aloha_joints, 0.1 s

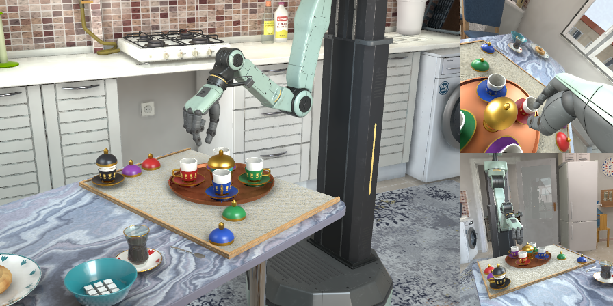R joints -7 6 122 4 -89 -5, 574 92 141, 4 1 -100, 97 23 5, 9, tips 19 36 148, 21 76 150, 8 52 89, -13 48 80. Torso joints 616. Base. Camera 1379 1518 671, -50 -80 -33, -85 53 0
[-0.114, 0.103, 2.134, 0.074, -1.549, -0.088, 0.08, 0.019, 0.036, 0.148, 0.021, 0.076, 0.150, 0.008, 0.052, 0.089, -0.013, 0.048, 0.080, 0.616, 0.000, 0.000, 0.000]

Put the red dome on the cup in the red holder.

[0.009, 0.140, 2.065, 0.137, -1.530, -0.181, 0.08, 0.019, 0.036, 0.148, 0.021, 0.076, 0.150, 0.008, 0.052, 0.089, -0.013, 0.049, 0.080, 0.616, 0.000, 0.000, 0.000]
